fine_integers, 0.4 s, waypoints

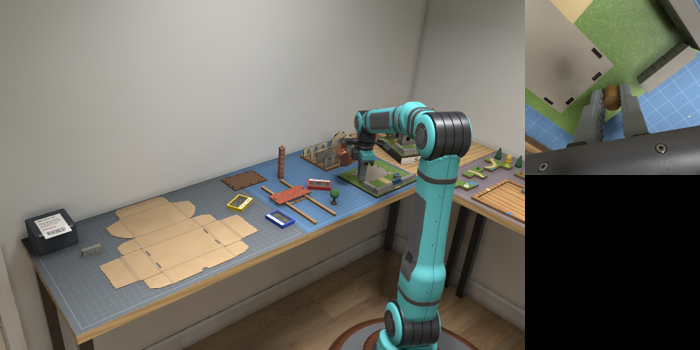R 557 -278 34, 0 0 -100, -86 50 0, 18. Base. Camera -553 1078 942, 69 -55 -47, -61 -79 3
55725,-27850,3434,15625,-27222,-29,1815,0,0,0

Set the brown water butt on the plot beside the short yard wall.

55748,-27790,3129,15662,-27257,39,1068,0,-28,1
